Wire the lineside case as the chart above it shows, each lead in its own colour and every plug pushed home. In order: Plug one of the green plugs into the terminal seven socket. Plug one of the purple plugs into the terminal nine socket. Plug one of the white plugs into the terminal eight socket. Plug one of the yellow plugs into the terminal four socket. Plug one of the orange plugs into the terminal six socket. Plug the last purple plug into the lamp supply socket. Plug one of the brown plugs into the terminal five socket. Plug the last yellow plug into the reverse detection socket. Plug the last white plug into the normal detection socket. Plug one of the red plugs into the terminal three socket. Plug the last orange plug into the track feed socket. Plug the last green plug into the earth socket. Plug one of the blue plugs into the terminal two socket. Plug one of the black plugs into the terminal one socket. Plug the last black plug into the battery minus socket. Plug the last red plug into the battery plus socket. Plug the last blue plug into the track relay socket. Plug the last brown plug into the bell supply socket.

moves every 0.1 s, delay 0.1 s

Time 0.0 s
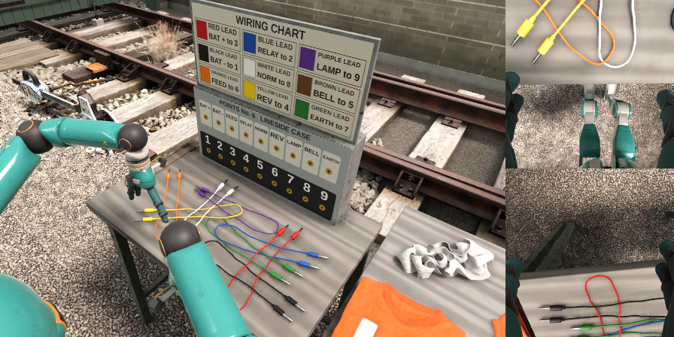C538 R468680353499600501426499567126t500425646i512574647m488574647e498635285 L425679435501600500574500433126t500575645i512426647m488426647e353632451

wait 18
Rt500501500i500499500m500499500 Lt500499500i500501500m500501500
R500498500t500509500i500491500m500491500 L500498500t500491500i500509500m500509500
R500496500t500512500i500488500m500488500 L500496500t500488500i500512500m500512500
Rt500511500i500489500m500489500 Lt500489500i500511500m500511500
Rt500508499i500490499m500490499 Lt500492500i500511500m500511500
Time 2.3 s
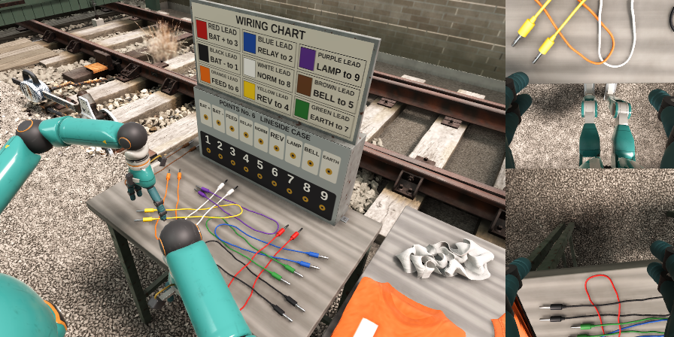C538 R468679353499600501426499567112t500435646i512563647m488563647e498634285 L425678435501600500574500433112t500565646i512436647m488436647e353632451

Rt500506500i500489500m500489500 Lt500493500i500511500m500511500
Rt500506500i500489500m500489500 Lt500494500i500511500m500511500
Rt500506500i500488500m500488500 Lt500494500i500511500m500511500
R500498500t500507500i500489496m500489496 L500498500t500494499i500511496m500511496
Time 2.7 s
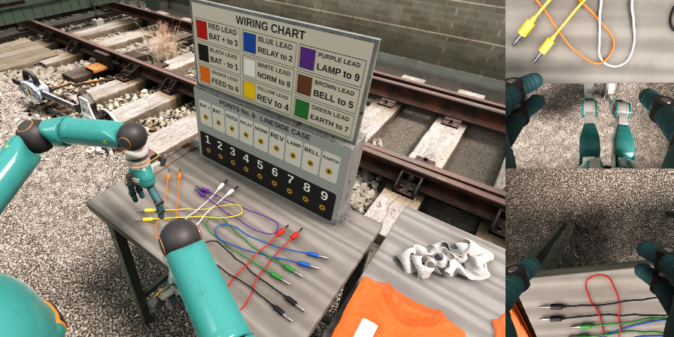C538 R468679353499600501426499567091t500443646i512551647m488551647e498634285 L425678435501600500574500433091t500557646i512449647m488449647e353632451

R500491500t500508499i500489491m500489491e503505504 L500491500t500493499i500511492m500511492e502505502
R500483500501500499500t500508500i500487485m500487485e505506507 L500481499501500499500t500492500i500513486m500513486e504506501
R500479500t500509497i500488488m500488488e504501507 L500478500t500491497i500512487m500512487e503499498
R499481499t500509493i500489492m500489492e502499507 L500481500t500491494i500511492m500511492e503495497
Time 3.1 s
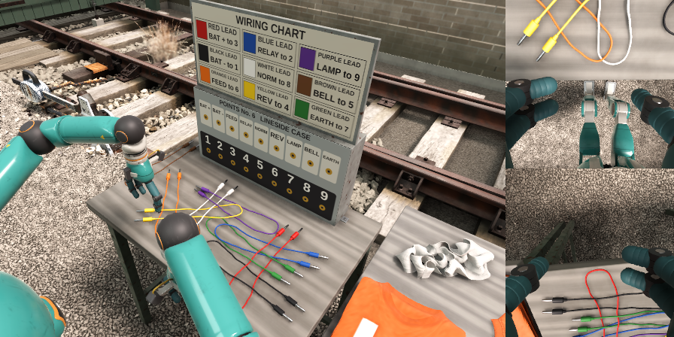C538 R468674353500600502426499567065t500452645i512534635m488534635e499636287 L425672435502600501574499433066t500548645i512465636m488465636e354633452

R500489500t500509490i500490497m500490497e501505508 L500490500t500491490i500510496m500510496e504500497
R501498501499500501500t500512487e502512509 L500500501499500501500t500487487i500510499m500510499e505507499
R501502501t500511490i500495500m500495500e502509506 L501503501t500489490i500505500m500505500e503507500
Rt500509494i500495500m500495500 Lt500492494i500505500m500505500
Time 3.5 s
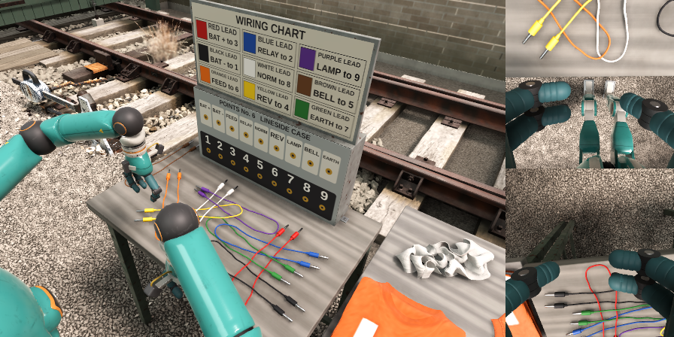C538 R468670353499600501426499567040t500466633i512523631m488523631e499637290 L425669435501600500574499433039t500533633i512477631m488477631e355633450

Rt500506498i500496500m500496500 Lt500495498
Rt500505500 Lt500495500i500503500m500503500
Rt500508500 Lt500494500
Rt500507499i500497499m500497499 Lt500496499i500501499m500501499 B502500500
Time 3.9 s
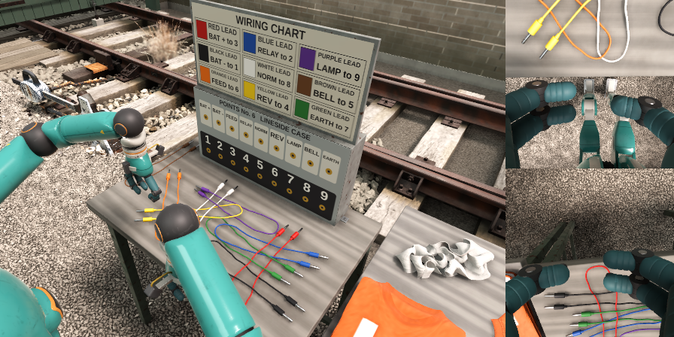C538 R468670353499600501426499567028t500475629i512519630m488519630e500639290 L425669435501600500574499433028t500526630i512481631m488481631e355634451

Rt500501500i500499500m500499500 Lt500491496i500506497m500506497 B509498501
Rt500502499i500497499m500497499 Lt500496500i500501500m500501500 B521496503
Rt500509495i500492496m500492496 Lt500495499i500505499m500505499 B534494505
Rt500502501i500501501m500501501 Lt500501502i500497502m500497502 B545492507
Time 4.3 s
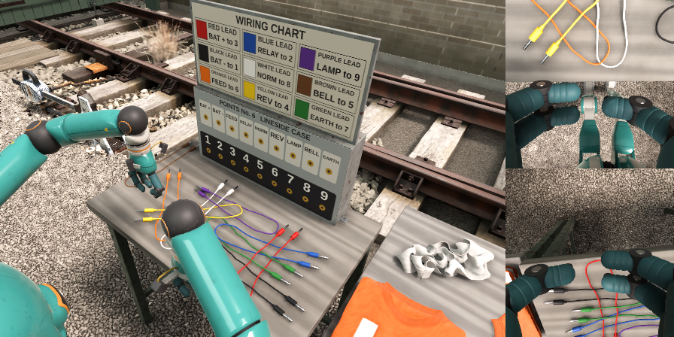C538 R472669357500600501425499566021t500479629i512517630m488517630e503639294 L429668438502600501575499433018t500519628i512484629m488484629e358634453

Rt500499502 B553491508
Ri500505502m500505502 B558490508
B561490509
Ri500501500m500501500 B561490509
